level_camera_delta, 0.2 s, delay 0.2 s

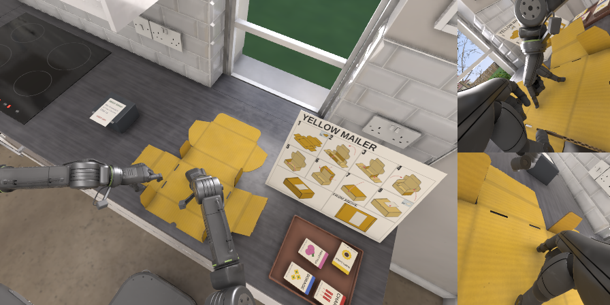R -79 836 336, 0 100 1, -45 -1 89, 64, tips 11 -12 101, 13 91 103, 5 37 63, -8 34 55, -18 33 50. L -210 773 313, 28 96 9, -90 30 -31, 26, tips 16 -14 89, 13 -69 91, 5 -37 63, -8 -34 56, -18 -33 50. Base. Camera 844, 5 87 49, 100 -5 0

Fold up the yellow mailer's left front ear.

R501513499498500500503t505499499i504506497m500500500l500500500 L547520478501500499506t499507501i500500500m500500500r500500500l500500500 B500500500
